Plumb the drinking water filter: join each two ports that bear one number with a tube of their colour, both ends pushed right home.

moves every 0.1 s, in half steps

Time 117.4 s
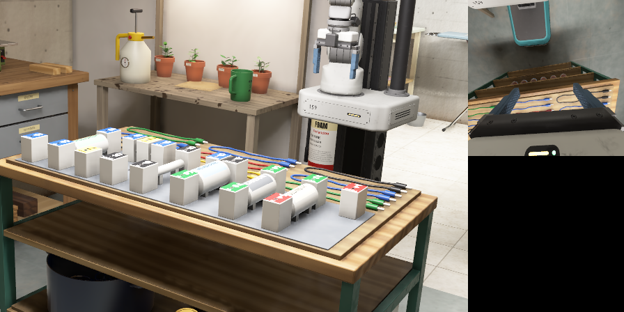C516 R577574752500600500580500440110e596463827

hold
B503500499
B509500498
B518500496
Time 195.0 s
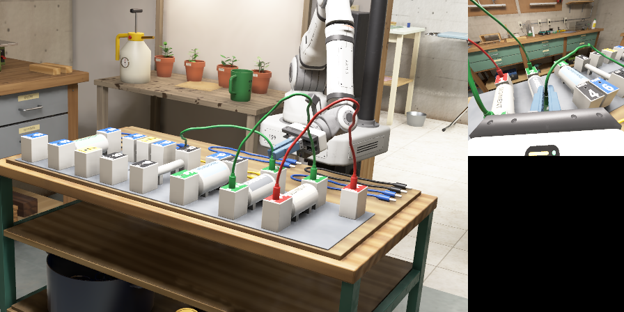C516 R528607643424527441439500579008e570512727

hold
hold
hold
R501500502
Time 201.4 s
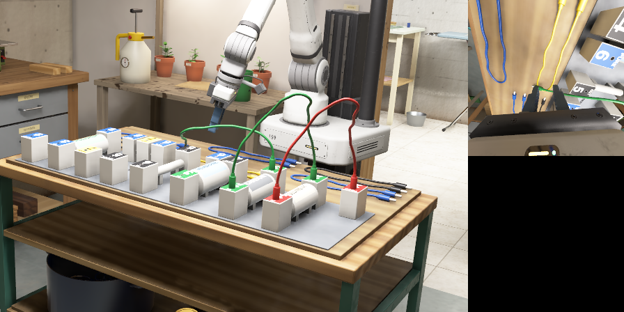C516 R491608702476597510475504403028e542492758

R485504512488534495500
R485504512488536495500
R487504512488536495500
R485504512488536495500
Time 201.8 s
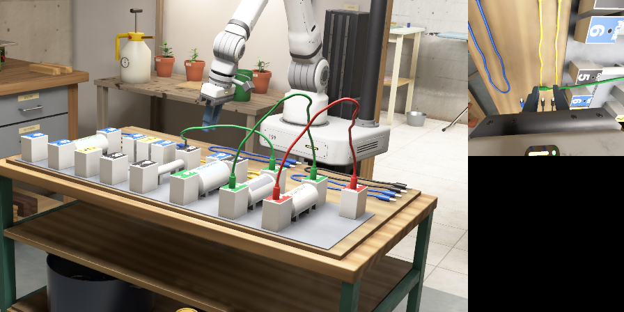C516 R488609704482598507451497413028e539492760

R487504512488534495500
R485504512490534492500
R484504510490536492500
R484506510490536494500
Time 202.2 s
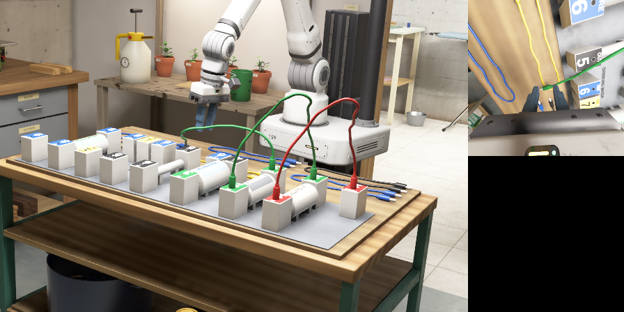C516 R485610706488599503429494429028e536492762

R486506510490536494500
R487506512490536494500
R484506510490536494500
R484506510492536492500
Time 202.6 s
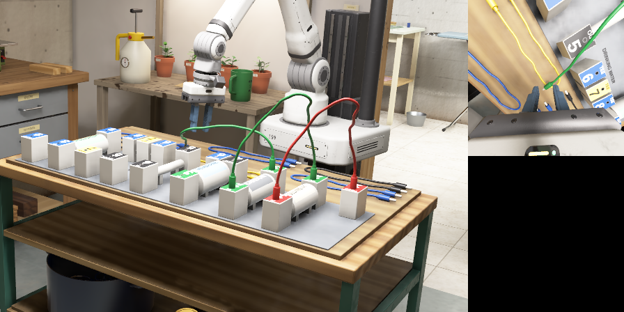C516 R481611709493600498413493451028e533493763

R486508510492536492500
R486510510492536494500
R486510510492536494500
R486510510492536492500
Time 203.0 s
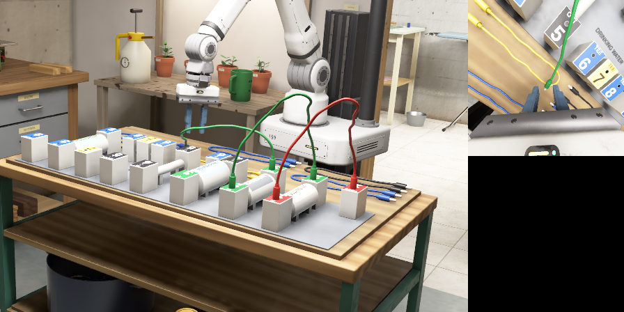C516 R478613711497600494403496477028e530493764

R488512509494534491500
R491514506494532491500
R495508503497522495500
hold
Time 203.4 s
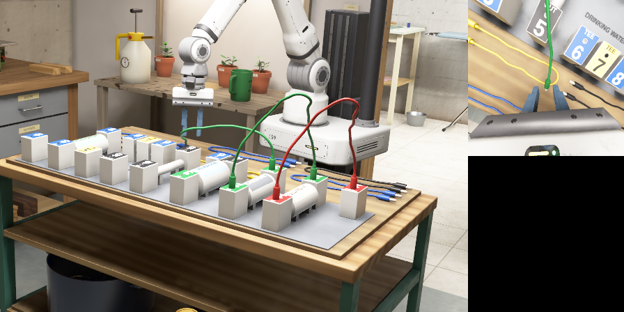C516 R477616712501600490400501495028e527495764

hold
hold
R499510502497514497500
R495518503496528493500
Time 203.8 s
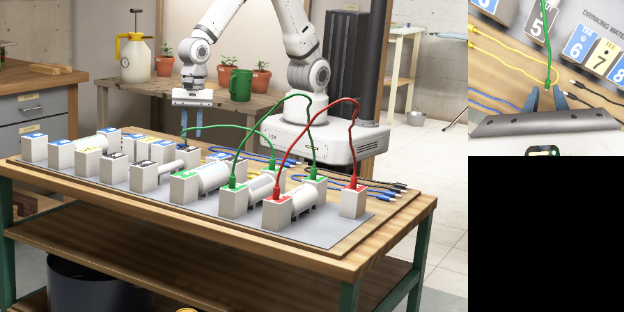C516 R476617712502599489400502503028e527495764

R495524503496528493500
R496524501497520495500
R499520502497512497500
R501512502
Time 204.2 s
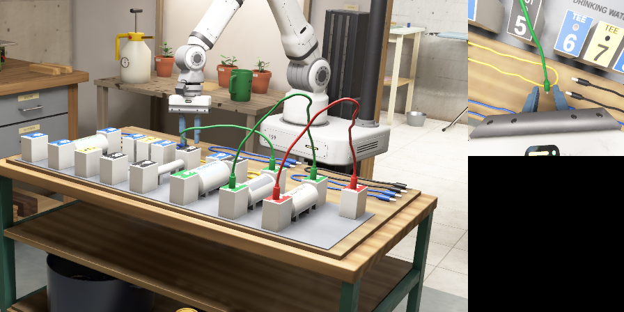C516 R476621713504599487401506516028e523497763

hold
R500500500
R500500500
hold
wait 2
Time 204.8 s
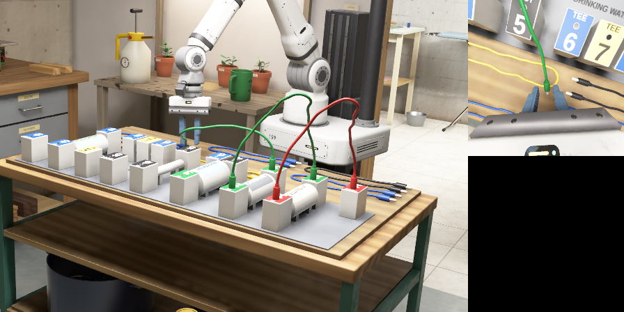C516 R476622712504599487401506516028e523497763

R500506500504502501500
R500516500507504504500
R500530500510506506500
R501538502512506505500
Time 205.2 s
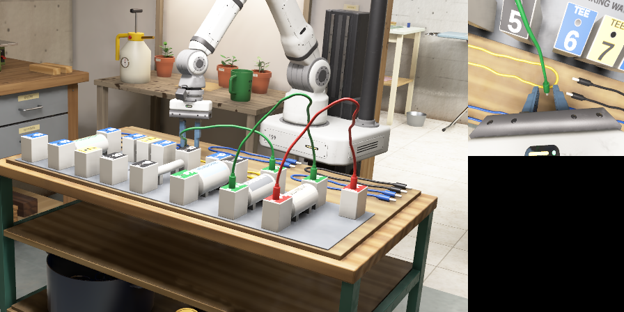C516 R476625713501600491402503519028e522499761

R501532502507504504500
R500520500502502501500
R501508502
hold
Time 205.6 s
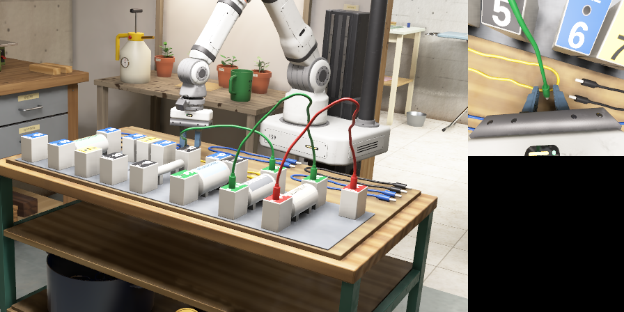C516 R476630713500600495402501521028e521501758

hold
R500500500500500500472
hold
hold
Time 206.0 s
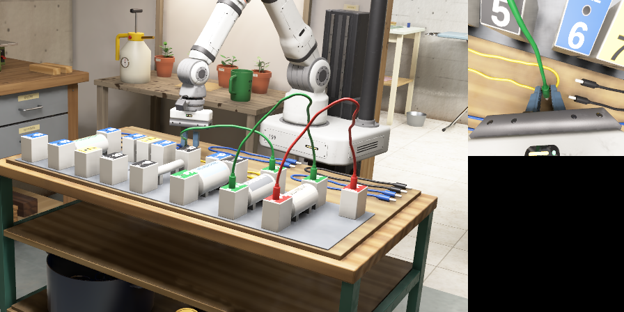C516 R476630713500600495402501521015e521501758

hold
hold
hold
R500496500
R500490500
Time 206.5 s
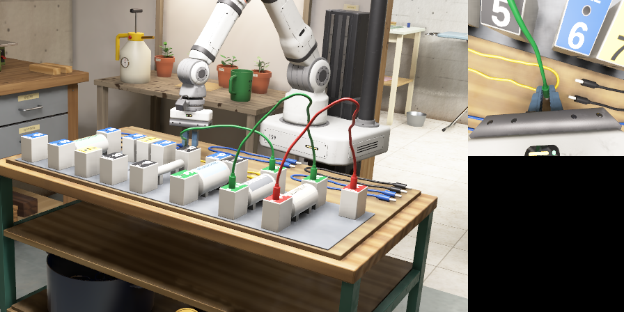C516 R476630713500600495402501521013e521501758

R499474498498500501500
R500452494494500500500
R501434479485500498500
R500424459474498496500
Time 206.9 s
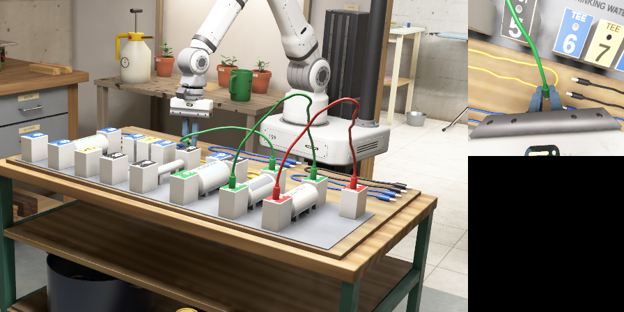C516 R476621710500599489402502521013e524497762

R500426438468494496500
R500434421466490497500
R501446409464488497500
R501456402465488499500
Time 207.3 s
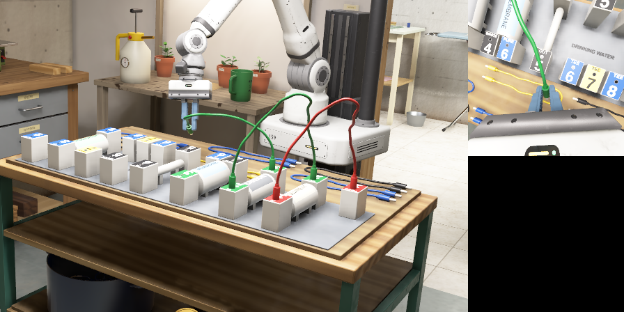C516 R476607695504594466401509513013e527494765

R500462399465488499500
R501468394465488499500
R500474390465488499500
R500480388465488499500
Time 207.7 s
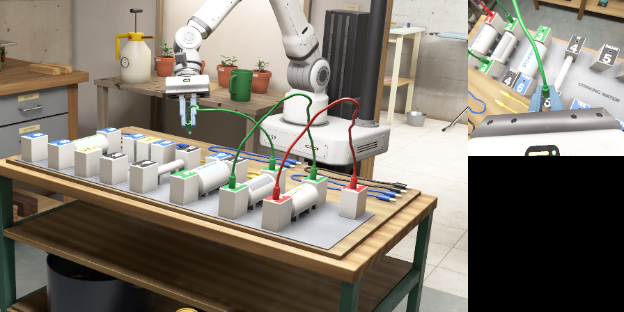C516 R476600673509583445401512502013e525498759

R500482388463488501500
R500486388464490503500
R500492388464492505500
R500498388464492505500
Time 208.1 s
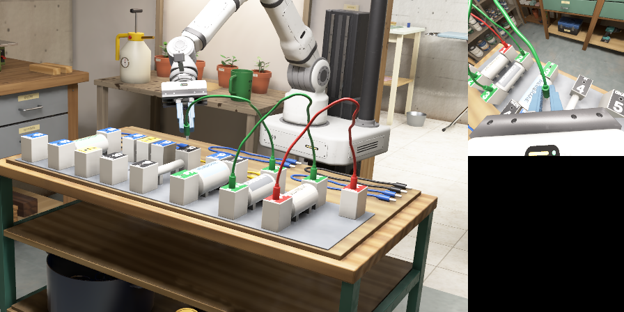C516 R476597649513566426401509491013e521506750

R498508391466494505500
R498518397469498506500
R499532416472500505500
R499542442480500503500
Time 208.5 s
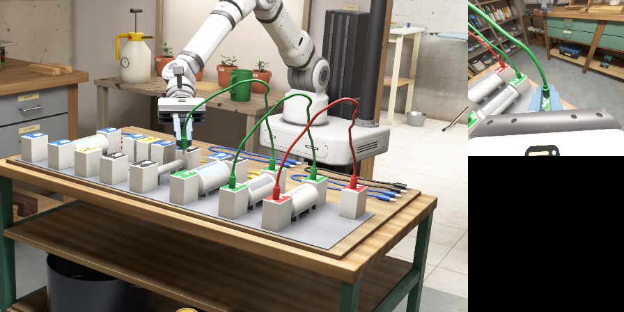C516 R476600628513549414401503487013e516518738

R500538469488502503500
R501526487496502501500
R501512498
hold
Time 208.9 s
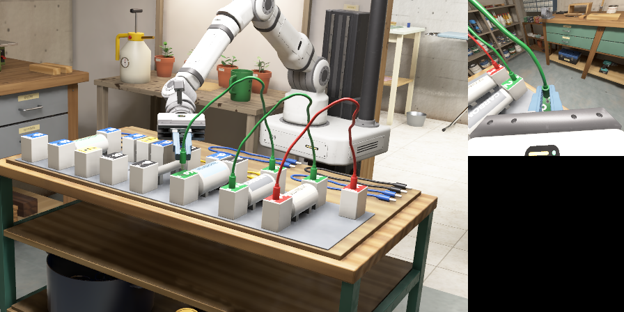C516 R476606623512545411401501487013e515524734

hold
hold
hold
R500504500496500499500
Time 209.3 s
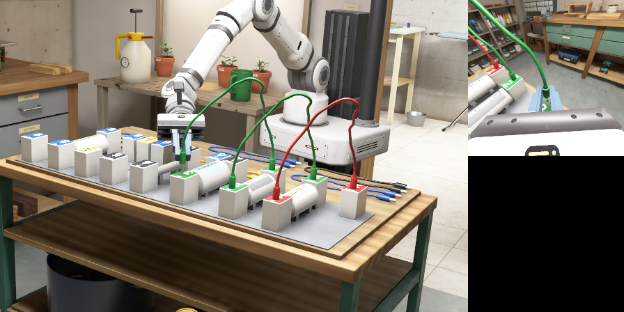C516 R476606623512544411401501487013e515524734

R500510500492500500500
R501516502
R501518502496500501500
R501522502
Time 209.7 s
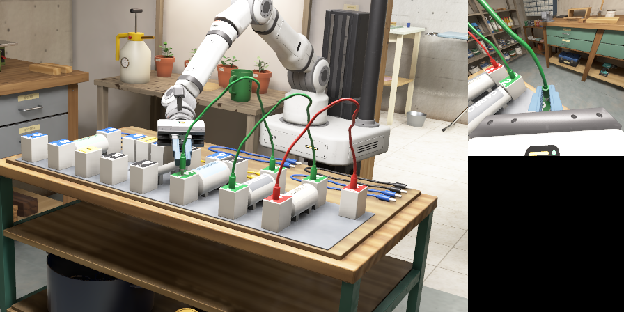C516 R476610623512541409401500487013e514526733

R500524500500500500500
R500528500504500499500
R500540500508500500500
R500548500513500501500
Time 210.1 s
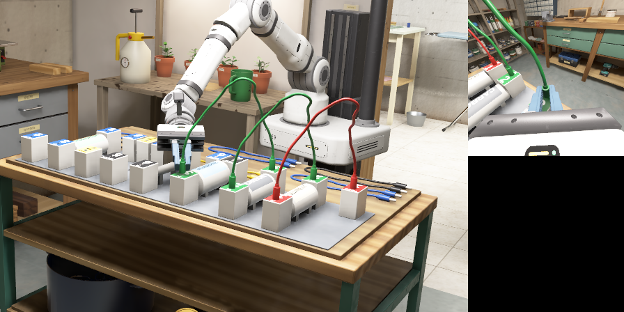C516 R476612623512540409401500487013e513528732

R501554502515500500500
R501556502515500500500
R501552502
R501520502506500498500
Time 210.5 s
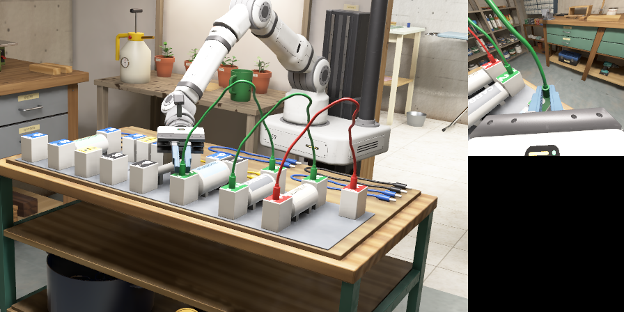C516 R476613623512541410401500487013e513529732

R501500502499500498500
R500494500
hold
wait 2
R501494502498500501515
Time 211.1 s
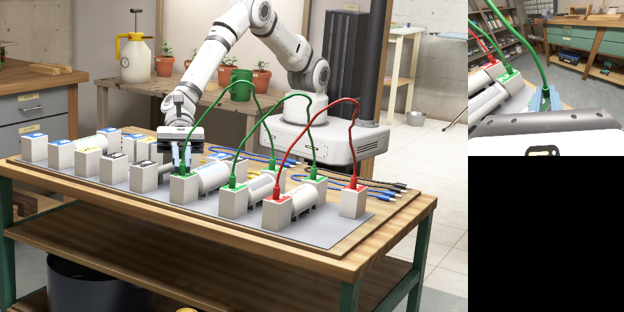C516 R476613623512542410401501487013e513528732

hold
hold
hold
hold
